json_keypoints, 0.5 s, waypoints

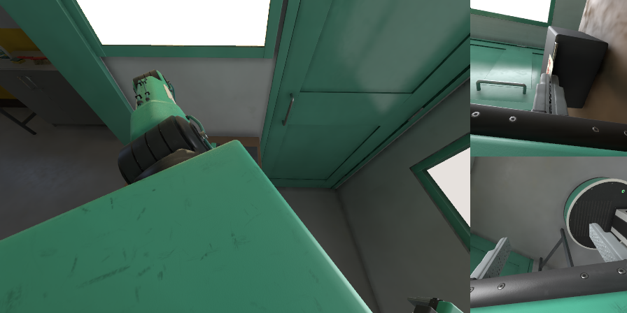R 430 -253 179, -1 0 -100, -98 -17 1, 110. L 338 519 78, 85 -52 -11, -9 6 -99, 1. Base. Head 60 54. Camera 91 65 784, 29 50 -82, 87 -50 0
{"right": {"points": [430.8, -252.2, 299.4, 494.3, -241.4, 179.0, 366.2, -263.9, 179.8]}, "left": {"points": [236.1, 581.2, 91.4, 336.9, 519.6, 68.0, 338.9, 518.4, 88.5]}, "base": [0.0, 0.0, 0.000], "head": [1.050, 0.950]}

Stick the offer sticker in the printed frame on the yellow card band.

{"right": {"points": [430.7, -252.1, 299.4, 493.8, -241.6, 178.9, 365.8, -264.0, 180.0]}, "left": {"points": [234.0, 583.1, 86.3, 335.8, 520.7, 71.4, 336.6, 520.3, 91.3]}}
